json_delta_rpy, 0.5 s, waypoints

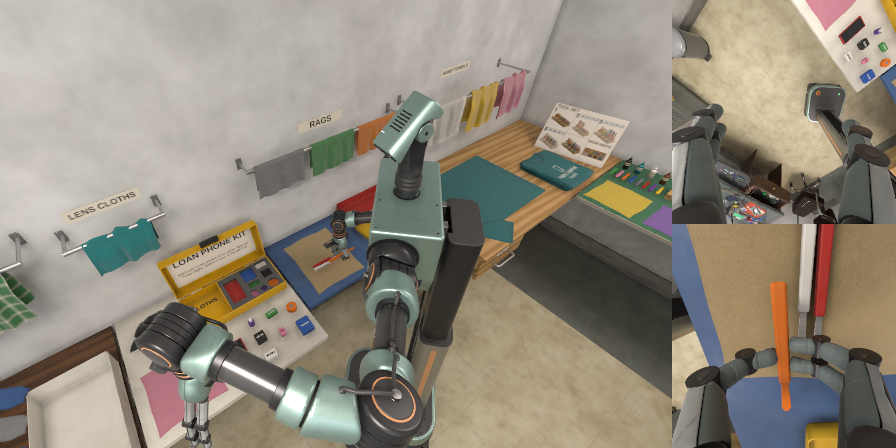R 304 -358 823, 0 0 -100, 72 -70 0, 9, tips 0 -14 129, 12 12 131, -12 12 131. L 373 520 1396, 0 0 -100, 0 -100 0, 126, tips 0 75 145, 12 -74 147, -12 -74 147. Base. Camera 88 717 2072, 15 -71 -69, -98 -18 -3

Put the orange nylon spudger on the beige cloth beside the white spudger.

{"right": {"position": {"x": 49.0, "y": 35.2, "z": -26.6}, "rotation": {"roll": 0.0, "pitch": 0.4, "yaw": -2.0}, "grip": 0.00, "thumb": {"thumb_x": 0.0, "thumb_y": 3.0, "thumb_z": -1.5}, "index": {"index_x": 0.0, "index_y": -2.5, "index_z": -1.0}, "middle": {"middle_x": 0.0, "middle_y": -2.5, "middle_z": -1.0}}, "left": {"position": {"x": 0.3, "y": 0.3, "z": -0.3}}}
